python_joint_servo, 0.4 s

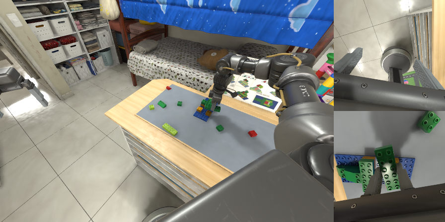R joints 93 58 -111 73 -73 7 61, 520 -552 85, 0 0 -100, -71 70 0, 30. L joints 130 20 -129 79 -75 41 142, 591 259 358, 0 0 -100, 0 -100 0, 110. Torso joints 730. Base. Head -26 46. Camera 123 -35 647, 63 -30 -72, -44 -90 0
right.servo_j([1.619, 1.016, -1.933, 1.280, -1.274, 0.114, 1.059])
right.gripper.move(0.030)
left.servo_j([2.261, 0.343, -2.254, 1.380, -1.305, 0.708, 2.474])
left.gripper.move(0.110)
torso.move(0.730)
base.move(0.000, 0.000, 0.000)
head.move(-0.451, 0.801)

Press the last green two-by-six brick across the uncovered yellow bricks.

right.servo_j([1.528, 0.906, -1.876, 1.166, -1.243, 0.104, 1.346])
right.gripper.move(0.018)
left.servo_j([2.251, 0.349, -2.250, 1.390, -1.296, 0.694, 2.486])
torso.move(0.737)
